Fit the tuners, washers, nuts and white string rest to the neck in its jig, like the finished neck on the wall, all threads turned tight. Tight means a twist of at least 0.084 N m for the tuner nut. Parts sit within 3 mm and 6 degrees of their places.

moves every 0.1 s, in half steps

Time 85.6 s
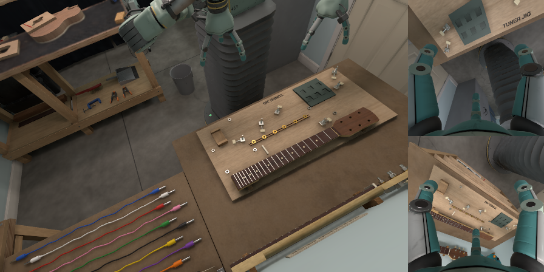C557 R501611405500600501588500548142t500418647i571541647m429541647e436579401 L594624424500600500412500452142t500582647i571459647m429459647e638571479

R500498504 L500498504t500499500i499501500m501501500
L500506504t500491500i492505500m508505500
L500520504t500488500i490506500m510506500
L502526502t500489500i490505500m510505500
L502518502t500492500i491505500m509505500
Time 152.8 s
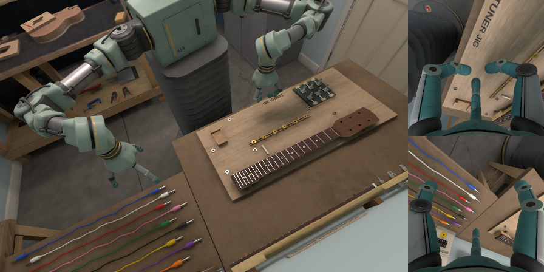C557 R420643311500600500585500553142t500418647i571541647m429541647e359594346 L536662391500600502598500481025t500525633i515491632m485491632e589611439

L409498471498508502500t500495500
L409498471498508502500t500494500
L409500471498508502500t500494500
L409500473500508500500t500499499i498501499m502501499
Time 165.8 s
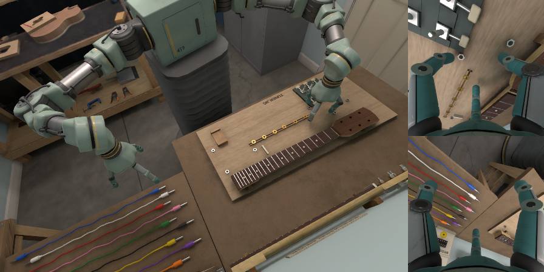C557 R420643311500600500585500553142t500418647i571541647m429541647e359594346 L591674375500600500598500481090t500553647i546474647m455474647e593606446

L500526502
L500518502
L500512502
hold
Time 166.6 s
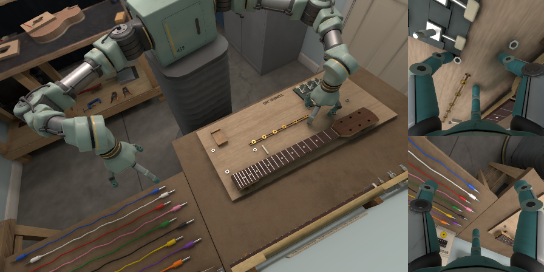C557 R420643311500600500585500553142t500418647i571541647m429541647e359594346 L591677374500600500598500481091t500553647i547473647m455474647e592608445

L509498482
L509498480
L509498480i498502500
L509498484
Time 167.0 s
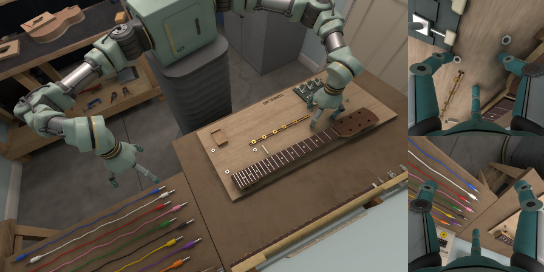C557 R420643311500600500585500553142t500418647i571541647m429541647e359594346 L593677370500600500598500481091t500553647i547473647m455474647e590608441

L506494492i497502500
L500488500
L498474506i499501500
L498464508i501500500
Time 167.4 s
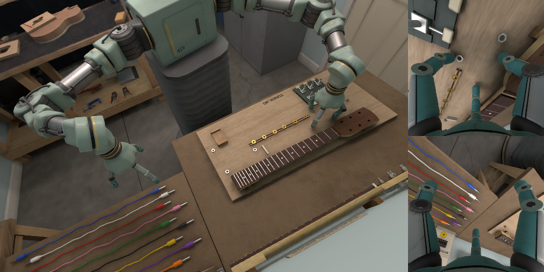C557 R420643311500600500585500553142t500418647i571541647m429541647e359594346 L593675370500600500598500481089t500553647i545474647m455474647e590608440

L500456506i501499500
L500456504
L500468504
hold
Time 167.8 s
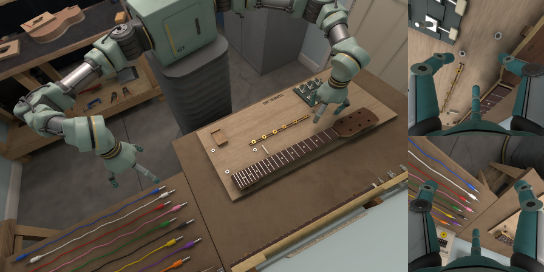C557 R420643311500600500585500553142t500418647i571541647m429541647e359594346 L593669370500600500598500481090t500553647i546474647m455474647e591604441

hold
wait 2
L500484502
L500472502
L500462502
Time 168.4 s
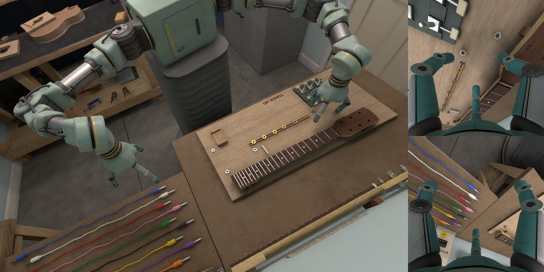C557 R420643311500600500585500553142t500418647i571541647m429541647e359594346 L593667370500600500598500481090t500553647i546474647m455474647e591602441

L500464504
L500474504
hold
hold
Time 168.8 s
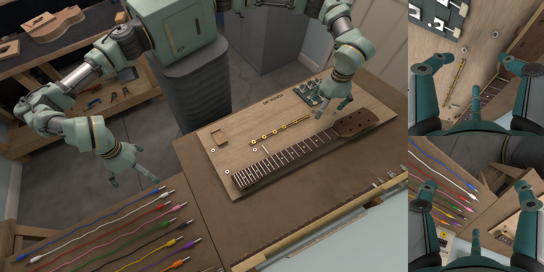C557 R420643311500600500585500553142t500418647i571541647m429541647e359594346 L593663370500600500598500481090t500553647i546474647m455474647e592600441

hold
B500501500
B502509502
B505522504
B507533506
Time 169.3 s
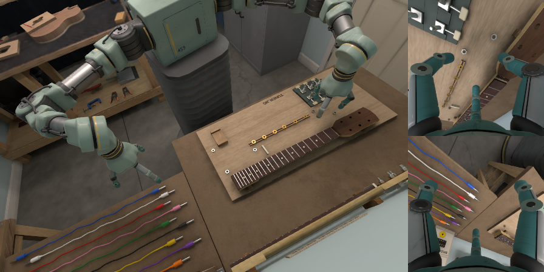C557 R423644312501600500585499553142t500418647i571541647m429541647e363594347 L595662372501600500598499482090t500553647i546474647m455474647e595600443

B506532506
R512492507500500502500 B504519505
hold
L476486493
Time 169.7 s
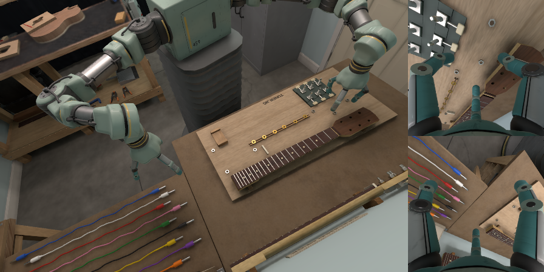C557 R438642316499600499584502554142t500418647i571541647m429541647e373594348 L610664379499600499599501483090t500553647i546474647m455474647e604600449

hold
hold
R512494507
L516506509500498502500
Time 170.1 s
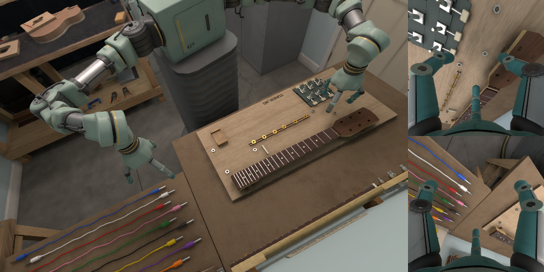C557 R433644314500600500584499554142t500418647i571541647m429541647e372594348 L605662376501600500599499483090t500553647i546474647m455474647e603600448

hold
hold
hold
hold
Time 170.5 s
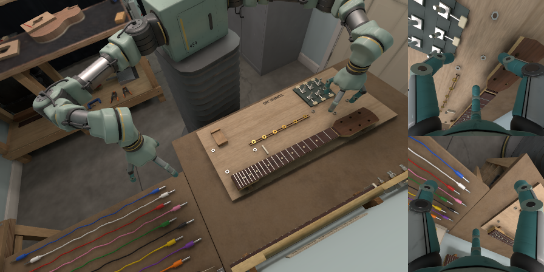C557 R435643315500600500584500554142t500418647i571541647m429541647e373594348 L607663377500600500599500484090t500553647i546474647m455474647e603600448

L496496502
hold
R510498505t500507500i494497500m506497500 L500496502500506500500t500495500i496503500m504502500
R528502505500498500500t500512500i490494500m510494500 L498492496500520500500
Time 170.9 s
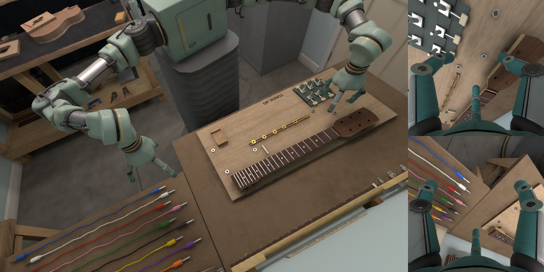C557 R434643315500600500584500554142t500420647i570540647m430540647e373594348 L606663377500600500599500483088t500552647i545474647m455474647e603600448

R552508505500494500500t500511500i490494500m510494500 L491488488500540500500t500495500i496503500m504502500
R578514504500492500500t500509499i491495499m509495499 L485490477500566500500t500499500i498501500
R598518505500490500500t500506500i491495500m509495500 L479496471500584500500t500494499i492504499m508505499
R610520506500488500500t500505500i490495500m510495500 L478500469500594500500t500499500i498501500m502501500
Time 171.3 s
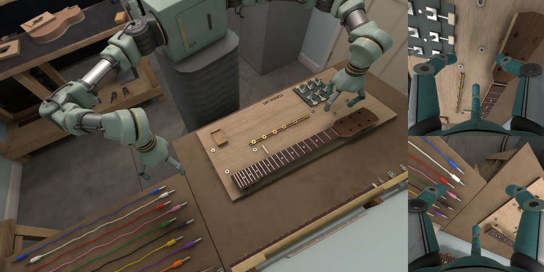C557 R446646315500600500582500557116t500433647i557533647m443533647e381595343 L604661373500600500588500452078t500547646i540477647m460477646e602598444

R614520506500488500500t500506500i490494500m510494500 L478502469500596500500t500492499i490506499m510506499
R614520506498488500500t500507500i490494500m510494500 L478500469498598500500t500501500i502499500m498499500
R612520508498488500500t500508500i496498500m504498500 L478500469498598500500
R612520508498488500500t500508500i496498500m504498500 L478500469498598500500t500503501
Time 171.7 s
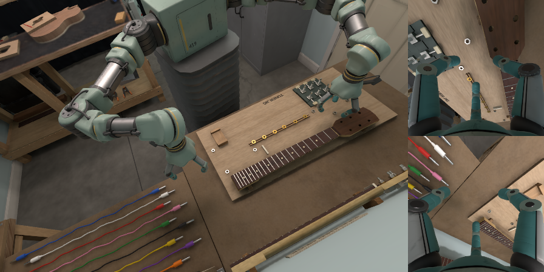C557 R465650315499600500578500563094t500441647i546527647m454527647e398597335 L600662367500600500548500412071t500545646i537479646m463479646e599596438

R612518508500490498500t500508500i497498500m503498500 L478500469500598500500
R614520506500490498500t500498500 L476500467500598500500
R614520506500488498500t500503500i490494499m510494499 L476500467500598500500
R612520506500488500500i499500500m501500500 L476500467500598500500
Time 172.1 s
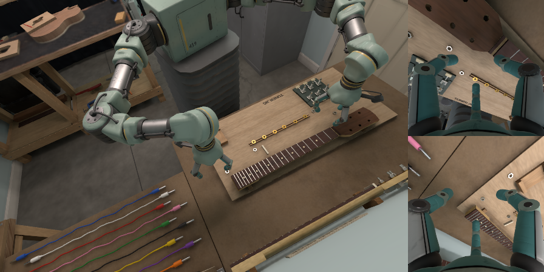C557 R485653316500600500573500568085t500445647i542524647m458524647e416600331 L596663361500600500492500400075t500546647i540477646m461477646e595594432

R612520506498488500500 L478500469500598500500
R612520508498488500500t500503500i504502500m496502500 L478500469500598500500
R612520508498488500500 L478500469498598500500
R612520506500488498500 L476500469498598500500
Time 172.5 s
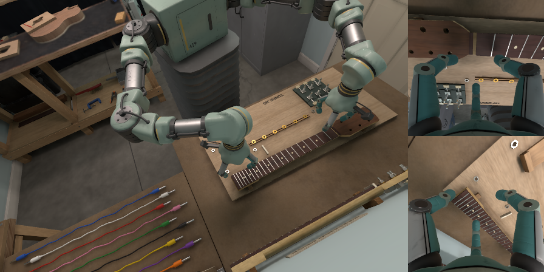C557 R504657316499600500568500573083t500450647i543525647m457525647e435601331 L593663355500600500439500421075t500546647i540477646m461477646e591593426

R612520506500488498500 L476500467498598500500
R612520506500490498500 L476502469500598500500
R608520506498490500500 L476500469500596500500
R598518505498490500500 L477500471500592500500
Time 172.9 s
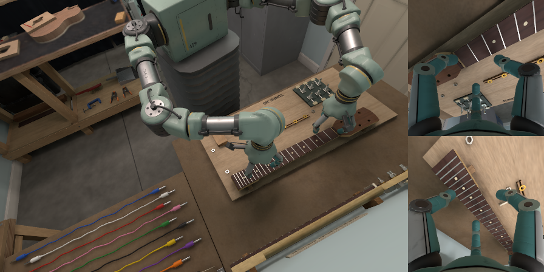C557 R524662317500600501563500577083t500450647i543525646m457525646e455603336 L589664349500600500405500468075t500546647i540477646m461477646e586592419

R582514506498490500500 L479500473500582500500
R560512505 L483502481500562500500
R536510504498496498500 L487504489500542500500
R516506503
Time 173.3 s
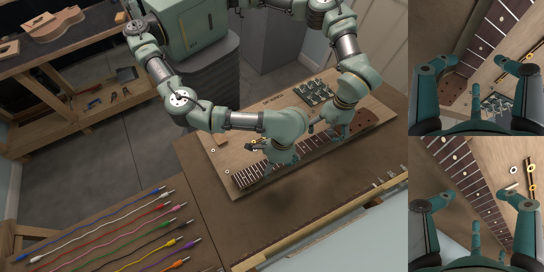C557 R536664317499600500560500580083t500450647i543525646m457525646e469603341 L586665345500600500400500508075t500546647i540477646m461477646e582592415

L494500500
hold
hold
hold
hold
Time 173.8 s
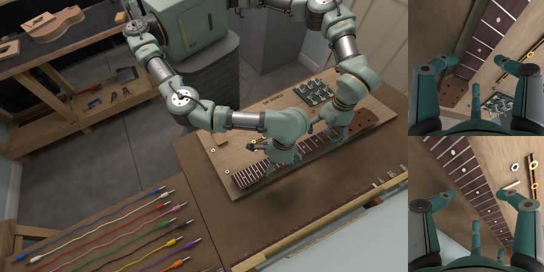C557 R537665317500600500560500580083t500450647i543525646m457525646e470603342 L586665345500600500401499511075t500546647i540477646m461477646e581593414

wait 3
R496496502
L496496504
hold
R496498502
L498496504
hold
hold
R496506504 L498506504
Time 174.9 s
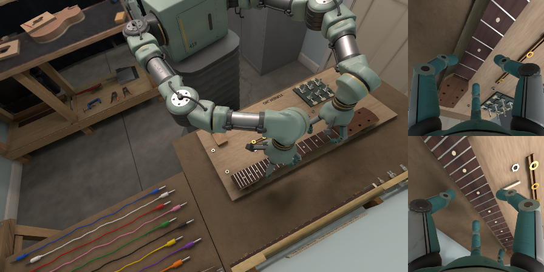C557 R536665317500600500560500580083t500450647i543525646m457525646e469603342 L586665345500600500401499511075t500546647i540477646m461477646e581593415

R496518504 L498518504498502498500
R496530504 L498530504
R498534502 L498534504
R498530504 L498530504500500500500
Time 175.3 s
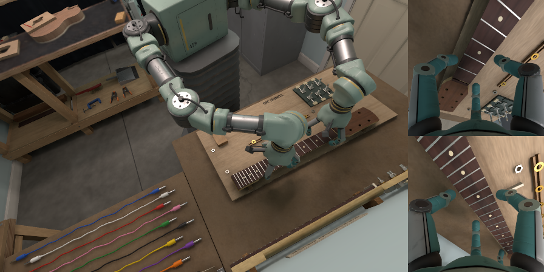C557 R536669317500600500560500580083t500450647i543525646m457525646e470606342 L586669345500600500401500512075t500546647i540477646m461477646e582595415

R498524502 L498522504
R498514504 L498514504
Rt500503500i498499500m502499500 Lt500497498i496502497m504502497
Rt500511500i490495500m510495500 Lt500491492i489506487m511506487
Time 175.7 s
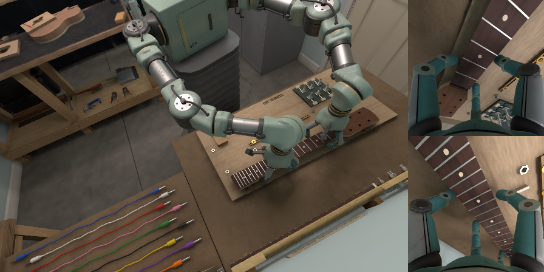C557 R536673317500600500560500580083t500451647i543525646m457525646e470608343 L586673345500600500401500512074t500545647i539478646m461478646e581597414

Rt500512500i490494500m510494500 Lt500488488i488507487m512507487
Rt500512500i490494500m510494500 Lt500489489i496502496m507504492
Rt500500499i497498499m501499499 Lt500493499i496502504m501500505
Rt500504498i491495498m506497498 Lt500497506i490506503m505502505
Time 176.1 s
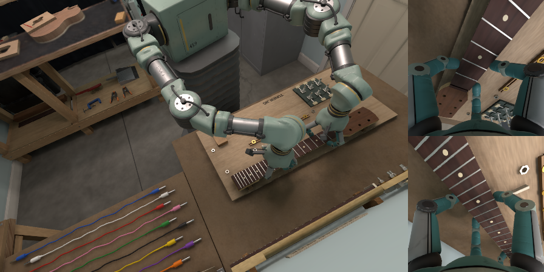C557 R536673317500600500559500580065t500460647i537522647m467519647e470608343 L586673345500600500401500512056t500534636i535480639m470484636e581598414

Rt500509497i484491496m511494497 Lt500495505i484509499m510505502
Rt500511497i484490495m513493496 Lm511505498
Rt500514497i480488495m515493496 Lt500492496i484510492m511504494
R498496504500500500500
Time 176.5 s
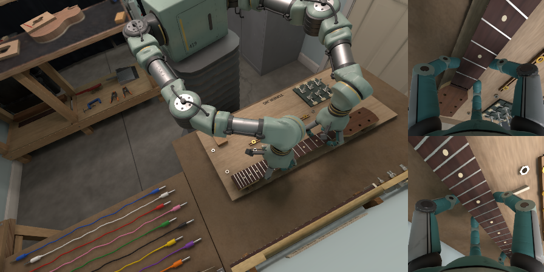C557 R536673317500600500559500580059t500462646i536522646m471513645e470609343 L586672345500600500401500512052t500533642i534480642m474488639e581597414

Rm511497497
Lm507500497
hold
hold
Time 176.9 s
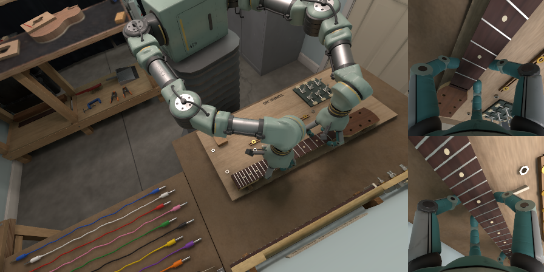C557 R536673317500600500559500581056t500465646i537522647m473511644e470608343 L586673345500600500401500512050t500533640i534480640m475489637e581597415

R496470508 L496472508
R491446516 L491446518
R480432541500500500500 L480434543
R466442570502500500500 L464440572502498500500e549464557
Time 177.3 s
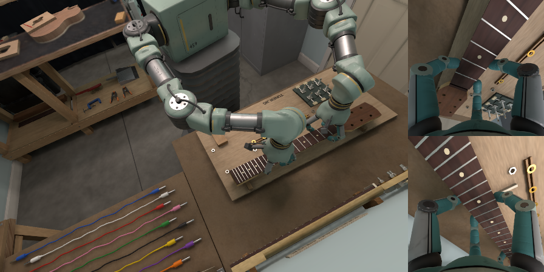C557 R535666321500600500559500581056t500465646i537523647m473511644e467605341 L584666348500600500401500512050t500533640i534480640m475489637e584593417

R455464596 L455462596e557476569
R451480604 L453478604
R450492608504502500500 L452490608504500502500
R453496606 L453494606
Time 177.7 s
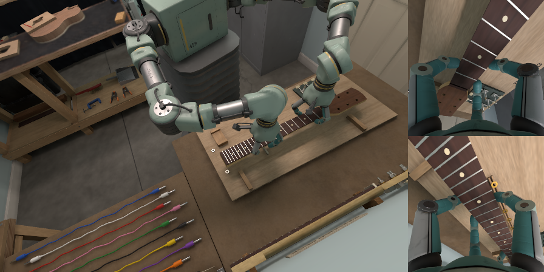C557 R527663338500600501559499581055t500465646i537523647m473511644e457605336 L577662366500600501401500512050t500533640i534480640m475489637e595589431

R453498606 L453496606
R453498606502500502500 L451498606504498502500
R451498604504500502500 L451496606
R453498600e490528501 L453496600
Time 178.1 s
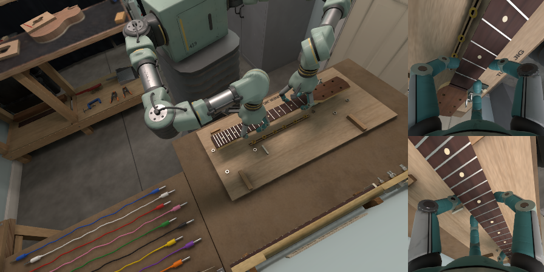C557 R519663356499600503559498581055t500465646i537523647m473511644e453608335 L569662384499600502401499512050t500533640i534480640m475489637e601588442

R460500582 L462498584504500500500
R471502563 L471502563
R482502535 L484500535
hold
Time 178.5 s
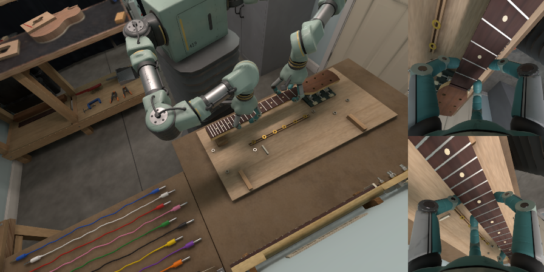C557 R515664366499600503559498581055t500466646i537523647m473511644e452612336 L565663394499600503401499512050t500533640i534480640m475489637e603588448

hold
hold
L496496502
hold
hold
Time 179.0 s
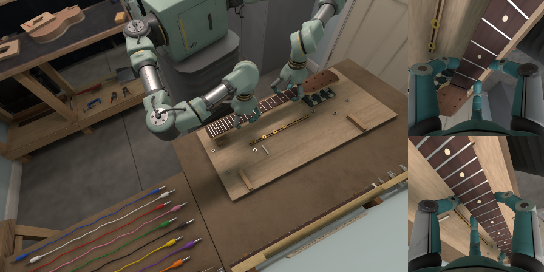C557 R515664366499600504559498581055t500466646i537523647m473511644e452612336 L565663394499600504401499512050t500533640i534480640m475489637e604588449

L498496502500498500500
hold
hold
hold
hold
L498496500
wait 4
R498500502498502498500 L496500500498498498500
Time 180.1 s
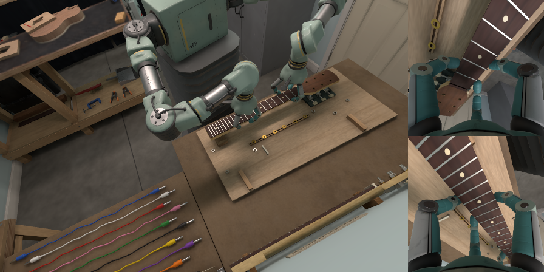C557 R515664366499600504559498581055t500466646i537523647m473511644e452612336 L565663394499600504401499511050t500533640i534480640m476489637e604588449

R496506500 L496504500496498498500
R496510500496500496500 L494506500496498496500
R496510500496500496500 L496506500
R498510500 L496508502498500498500
